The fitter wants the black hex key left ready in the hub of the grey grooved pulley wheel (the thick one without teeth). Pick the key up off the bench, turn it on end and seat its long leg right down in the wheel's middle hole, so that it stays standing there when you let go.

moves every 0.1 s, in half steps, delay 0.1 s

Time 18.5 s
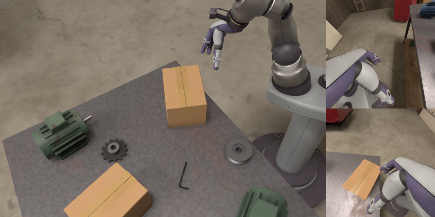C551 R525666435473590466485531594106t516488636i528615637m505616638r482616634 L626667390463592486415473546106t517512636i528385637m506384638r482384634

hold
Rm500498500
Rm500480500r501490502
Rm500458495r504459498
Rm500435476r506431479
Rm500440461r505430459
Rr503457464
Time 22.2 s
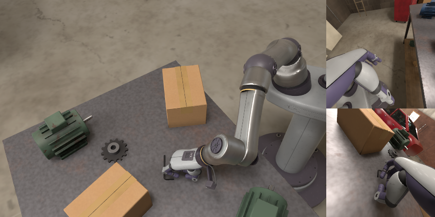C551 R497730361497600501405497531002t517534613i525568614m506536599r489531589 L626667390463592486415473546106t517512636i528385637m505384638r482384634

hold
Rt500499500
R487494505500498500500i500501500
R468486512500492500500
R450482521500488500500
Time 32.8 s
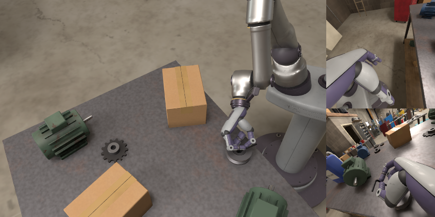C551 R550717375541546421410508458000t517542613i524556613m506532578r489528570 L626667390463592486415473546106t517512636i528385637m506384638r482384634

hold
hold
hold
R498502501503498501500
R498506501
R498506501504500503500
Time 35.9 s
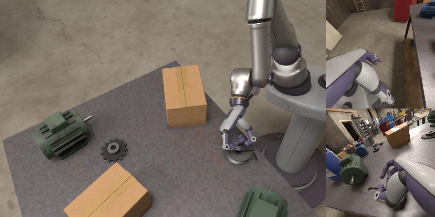C551 R548717378540551423410507458001t517534613i525568614m505536598r489531587 L626668390463592486415473546106t517512636i528385637m505384638r482384634

R479454538
R476448541
R479446542
R481450537
R483458532
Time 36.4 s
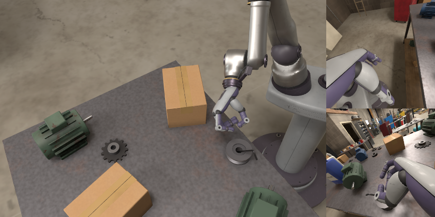C551 R543704389540551423410507458001t517534613i525568614m505536598r489531588 L626667390463592486415473546106t517512636i528385637m505384638r482384634

R486468525
R493482513
R499494503
hold
R500500500
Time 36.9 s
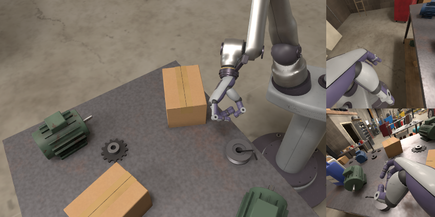C551 R540698393540551423410507458001t517534613i525568614m506536598r489531588 L626667390463592486415473546106t517512636i528385637m506384638r482384634

hold
hold
hold
hold
hold
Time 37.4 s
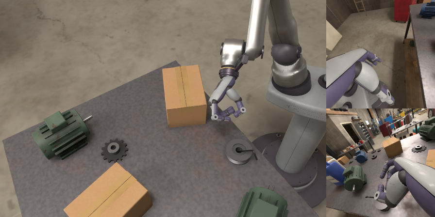C551 R540698393540551423410507458001t517534613i525568614m505536598r489531588 L626667390463592486415473546106t517512636i528385637m505384638r482384634

hold
hold
hold
hold
hold
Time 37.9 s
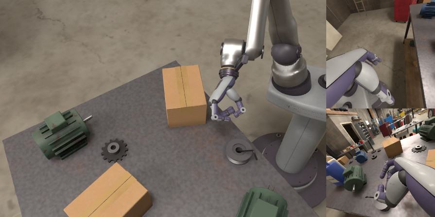C551 R540698393540551423410507458001t517534613i525568614m505536598r489531588 L626667390463592486415473546106t517512636i528385637m506384638r482384634

done
